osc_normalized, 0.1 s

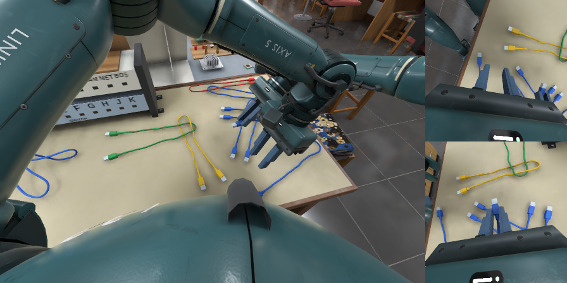R 500 -27 75, -35 60 -72, 86 51 1, 13. L 349 -65 111, -20 32 -93, 85 53 0, 28. Base. Head 8 52. Camera 103 10 467, 61 9 -79, 14 -99 0

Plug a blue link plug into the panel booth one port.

[0.000, 0.000, 0.000, 0.000, 0.000, 0.000, 1.00, -0.046, -0.038, -0.075, 0.014, 0.011, 0.108, 0.49, 0.000, 0.000, 0.000, 0.000, 0.000]
